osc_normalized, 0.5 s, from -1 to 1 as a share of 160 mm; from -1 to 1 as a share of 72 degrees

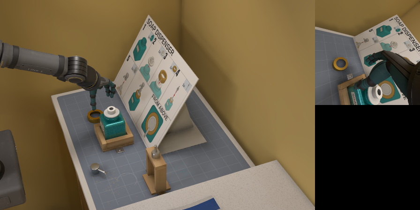R 476 55 118, 1 0 -100, 82 57 1, 67, tips 13 0 105, 20 79 106, 6 79 105. Base. Camera 230 -1149 1069, 27 73 -63, 94 -35 -1

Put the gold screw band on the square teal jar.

[-0.058, 0.244, -0.362, -0.004, 0.000, 0.092, -0.67, 0.000, 0.000, 0.000, 0.000, 0.000, 0.000, 0.000, 0.000, 0.000, 0.000, 0.000, 0.000]
